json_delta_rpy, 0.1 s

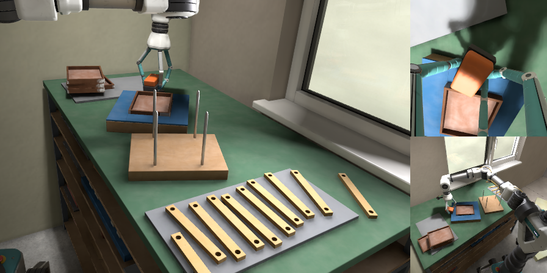R 467 -555 862, -4 5 -100, -41 -91 -3, 37, tips 0 -40 198, 4 16 193, -4 16 193. Base. Camera -809 -496 1290, 88 -18 -44, -16 -98 8

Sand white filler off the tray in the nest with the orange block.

{"arm": {"position": {"x": 4.2, "y": 1.5, "z": -0.3}, "rotation": {"roll": 0.2, "pitch": 0.0, "yaw": 3.9}, "grip": 0.12}}
